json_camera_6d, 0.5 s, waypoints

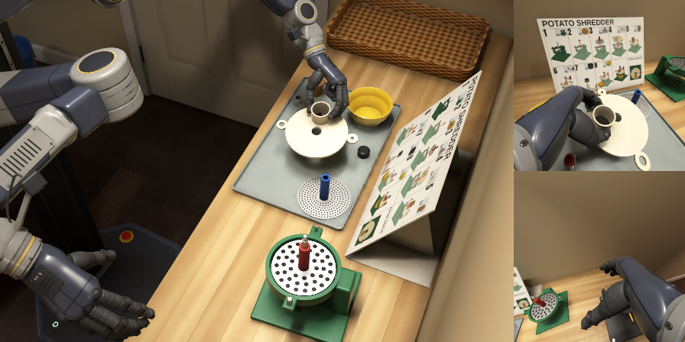R -186 163 880, 58 18 79, 55 64 -54, 96, tips 15 -12 123, 21 106 124, 4 106 125, -13 107 122, -28 104 102. L 159 -146 1506, -21 94 27, -91 -29 29, 39, tips 15 -19 124, 24 -73 125, 5 -72 124, -10 -43 56, -22 -42 51. Base. Camera 1997, -3 -64 -77
{"right": {"position": [-0.186, 0.163, 0.880], "rotation": [0.604, -0.748, -0.274, 0.546, 0.639, -0.542], "gripper": 0.096, "thumb": [0.015, -0.012, 0.123], "index": [0.021, 0.106, 0.124], "middle": [0.004, 0.106, 0.125], "ring": [-0.013, 0.107, 0.122], "little": [-0.028, 0.104, 0.102]}, "left": {"position": [0.159, -0.146, 1.506], "rotation": [-0.354, 0.189, -0.916, -0.911, -0.290, 0.292], "gripper": 0.039, "thumb": [0.015, -0.019, 0.124], "index": [0.024, -0.073, 0.125], "middle": [0.005, -0.072, 0.124], "ring": [-0.010, -0.043, 0.056], "little": [-0.022, -0.042, 0.051]}, "base": [0.000, 0.000, 0.000]}

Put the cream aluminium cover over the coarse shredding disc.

{"right": {"position": [-0.187, 0.164, 0.880], "rotation": [0.604, -0.748, -0.275, 0.546, 0.639, -0.542], "gripper": 0.096, "thumb": [0.015, -0.012, 0.123], "index": [0.021, 0.106, 0.124], "middle": [0.004, 0.106, 0.125], "ring": [-0.013, 0.107, 0.122], "little": [-0.028, 0.104, 0.102]}, "left": {"position": [0.114, -0.093, 1.316], "rotation": [0.106, 0.170, -0.980, -0.983, 0.167, -0.078], "gripper": 0.025, "thumb": [0.019, -0.054, 0.113], "index": [0.022, -0.055, 0.120], "middle": [0.006, -0.056, 0.119], "ring": [-0.010, -0.043, 0.056], "little": [-0.021, -0.042, 0.051]}, "base": [0.000, 0.000, 0.000]}
